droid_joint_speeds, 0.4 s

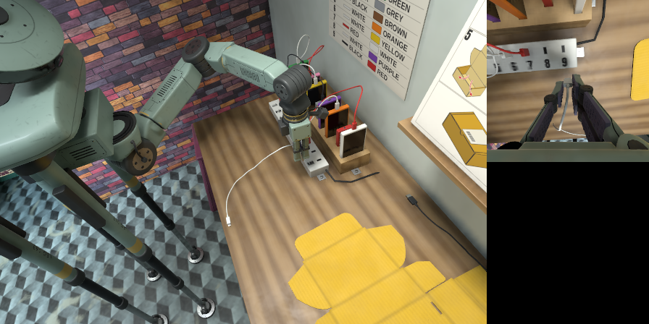R joints -38 107 82 103 72 93 -62, 692 -134 113, 1 0 -100, -8 -100 0, 14. Torso joints 597. Base. Camera 497 -696 798, 3 66 -75, 94 -28 -20

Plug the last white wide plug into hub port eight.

[0.06, -0.11, -0.10, -0.22, 0.11, 0.19, 1.63, 0.95, 0.000, 0.000, 0.000, 0.000]
